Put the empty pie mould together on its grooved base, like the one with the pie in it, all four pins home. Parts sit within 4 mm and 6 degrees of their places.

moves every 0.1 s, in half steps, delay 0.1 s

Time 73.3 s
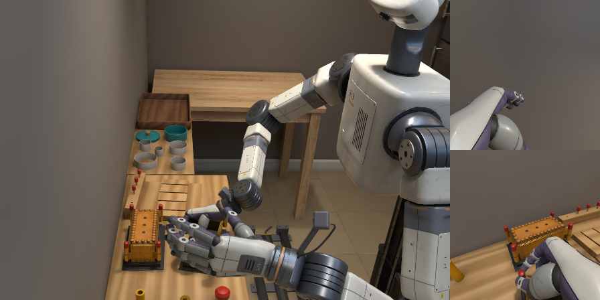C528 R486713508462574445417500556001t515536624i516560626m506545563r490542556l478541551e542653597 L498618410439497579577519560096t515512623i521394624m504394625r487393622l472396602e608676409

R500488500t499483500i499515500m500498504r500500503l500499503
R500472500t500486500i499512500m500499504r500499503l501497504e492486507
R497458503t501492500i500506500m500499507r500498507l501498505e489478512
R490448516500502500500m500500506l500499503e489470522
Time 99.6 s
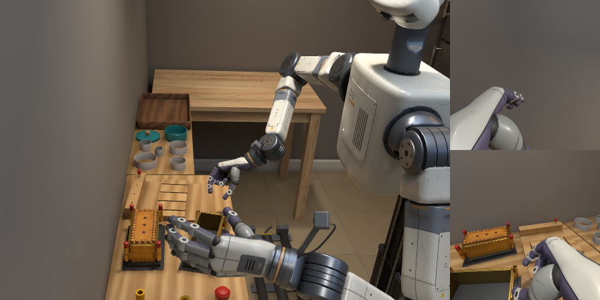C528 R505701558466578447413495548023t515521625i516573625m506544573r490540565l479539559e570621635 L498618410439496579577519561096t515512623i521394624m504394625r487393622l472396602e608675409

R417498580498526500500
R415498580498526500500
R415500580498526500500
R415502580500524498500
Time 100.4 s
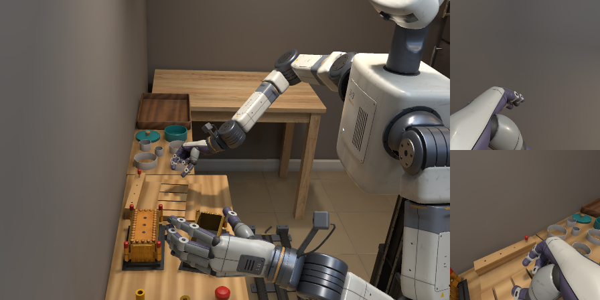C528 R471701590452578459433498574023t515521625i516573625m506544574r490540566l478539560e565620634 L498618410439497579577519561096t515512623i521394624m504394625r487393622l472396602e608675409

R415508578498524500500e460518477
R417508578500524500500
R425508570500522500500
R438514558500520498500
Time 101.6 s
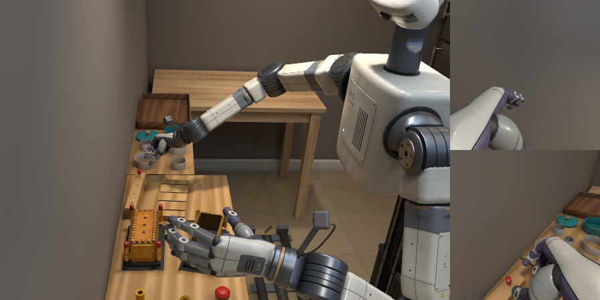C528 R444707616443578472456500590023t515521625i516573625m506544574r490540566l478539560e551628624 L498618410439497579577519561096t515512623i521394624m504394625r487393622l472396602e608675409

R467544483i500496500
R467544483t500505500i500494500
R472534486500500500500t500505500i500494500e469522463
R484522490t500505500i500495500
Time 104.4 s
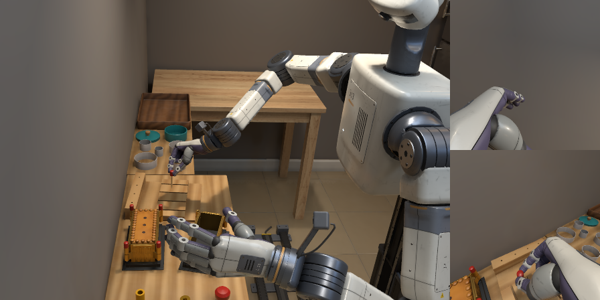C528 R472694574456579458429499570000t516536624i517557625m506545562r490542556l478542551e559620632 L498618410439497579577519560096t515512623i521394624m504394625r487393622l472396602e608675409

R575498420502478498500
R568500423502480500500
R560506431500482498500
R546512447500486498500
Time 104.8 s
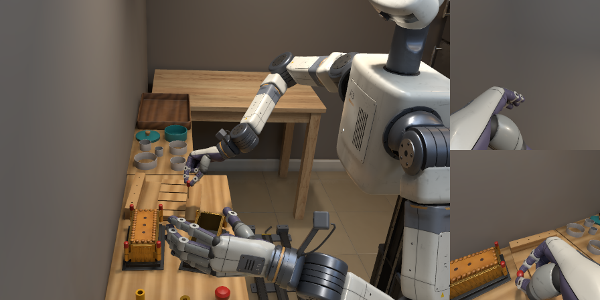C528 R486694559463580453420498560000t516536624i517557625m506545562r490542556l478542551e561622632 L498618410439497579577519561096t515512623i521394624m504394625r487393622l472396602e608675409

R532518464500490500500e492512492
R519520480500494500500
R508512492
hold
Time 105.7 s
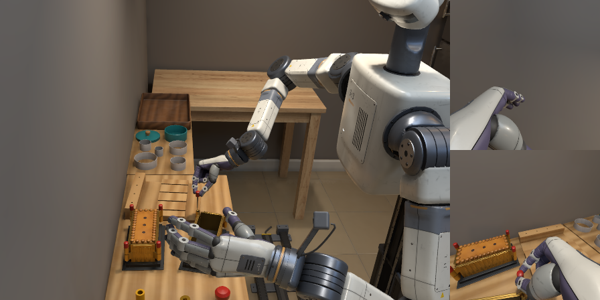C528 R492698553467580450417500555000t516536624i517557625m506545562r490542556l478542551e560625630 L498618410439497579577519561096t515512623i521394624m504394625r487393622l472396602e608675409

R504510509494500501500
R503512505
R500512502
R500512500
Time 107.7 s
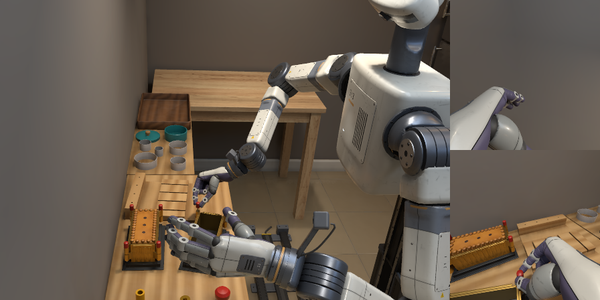C528 R493710554467578447417502555000t516536624i517557625m506545562r490543556l478542551e561630629 L498618410439497579577519561096t515512623i521394624m504394625r487393622l472396602e608675409

R500510500
R500510500
R500510500
R500510500
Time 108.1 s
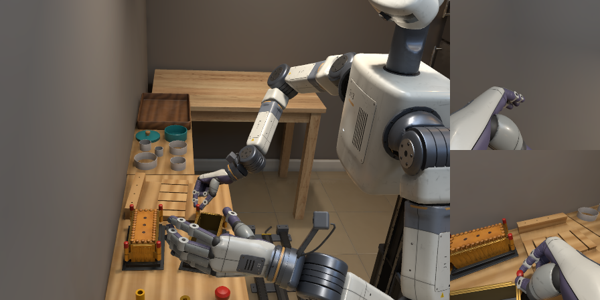C528 R493712554467578447417502555000t516536624i517557625m506545562r490543556l478542551e561631628 L498618410439497579577519561096t515512623i521394624m504394625r487393622l472396602e608675409

R500510500
hold
hold
hold
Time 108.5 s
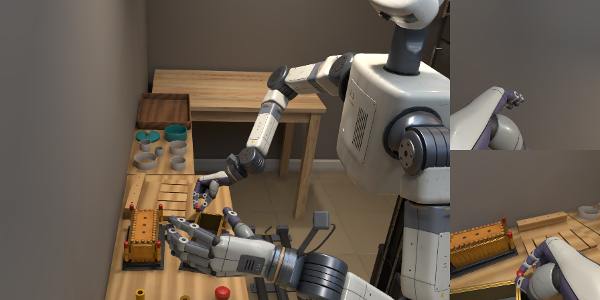C528 R493713554467578447417502555000t517537624i517557625m506545562r490543556l478542551e561632628 L498618410439497579577519561096t515512623i521394624m504394625r487393622l472396602e608675409

Rt503517494i502484494
R502502498t500503499i500497499
Rt500498500i500502500
R502500500t500496500i500504500
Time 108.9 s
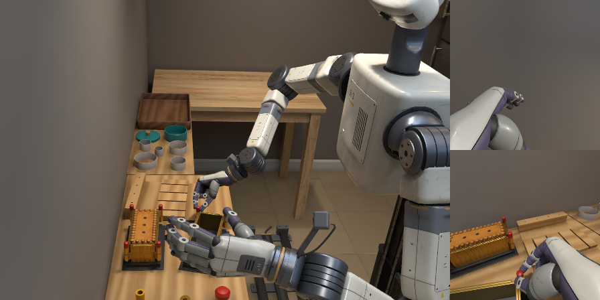C528 R493713554467578447417501555001t517536624i516559626m506545562r490543556l478542551e561632628 L498618410439497579577519561096t515512623i521394624m504394625r487393622l472396602e608675409

R500496500t500492500i500507500m500500502r500499501l500499501
R500488500t499478499i499521499m500497504r500500503
R498474500t498469499i499523500m500499505r500499505l501498505e497484505
R500458502t499479500i499517500m500500506r500499503l501499504e499472512
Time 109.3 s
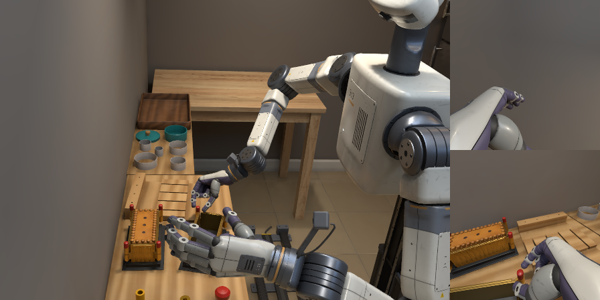C528 R493712554467578447417502555021t516522624i516573626m506544565r490543558l478541552e561632628 L498618410439497579577519561096t515512623i521394624m504394625r487393622l472396602e608675409

R507440508t499492500m500500506r500498506l501499506
R515426516t500502500m500500506
R531420535r500499504l500499504
R546424551r500500502l500500502
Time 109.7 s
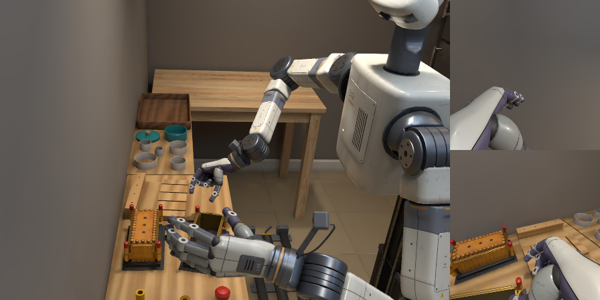C528 R495700556467578448417502555041t515508624i515584626m506544572r490541564l479539558e563625631 L498618410439497579577519561096t515512623i521394624m504394625r487393622l472396602e608675409

R561434567m500500501
R568446572r500500501
R566456572
R558468562
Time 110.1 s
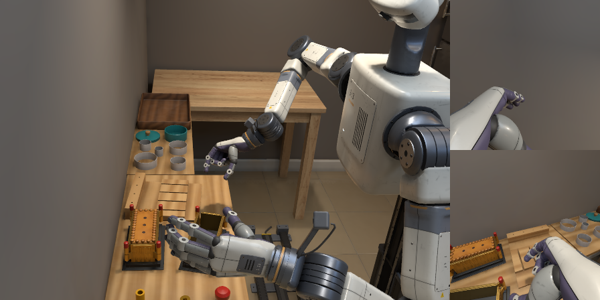C528 R507687569467578448417501555040t515509624i515584626m506544574r490541566l478539560e577609640 L498618410439497579577519560096t515512623i521394624m504394625r487393622l472396602e608675409

R543480548
R528490533
R513496515
R505500505
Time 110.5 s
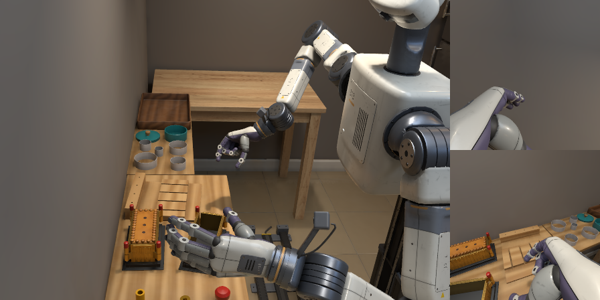C528 R515683577467578448417501555040t515509624i515584626m506544574r490541566l478539560e587596642 L498618410439496579577519561096t515512623i521394624m504394625r487393622l472396602e608675409

hold
hold
hold
hold
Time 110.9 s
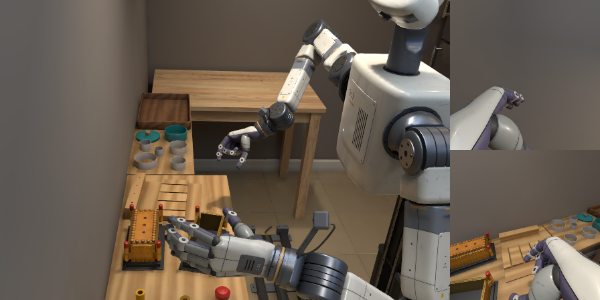C528 R515683578467578447417502555040t515509624i515584626m506544574r490541566l478539560e588595642 L498618410439497579577519561096t515512623i521394624m504394625r487393622l472396602e608675409

hold
hold
hold
hold
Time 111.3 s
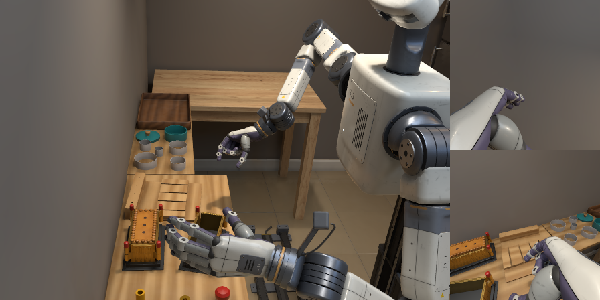C528 R515683578467578447417502555040t515509624i515584626m506544574r490541566l478539560e588595642 L498618410439497579577519561096t515512623i521394624m504394625r487393622l472396602e608675409

done
